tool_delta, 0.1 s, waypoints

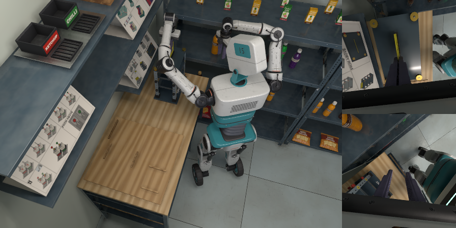R 336 1353 1377, 0 100 0, 48 0 -88, 38. L -16 1317 1388, 0 100 0, 95 0 -30, 2. Base. Camera 1727, -1 83 55, 100 1 0

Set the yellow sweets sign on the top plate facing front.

R500500500500500500500 L499500508499500501498 B500500500
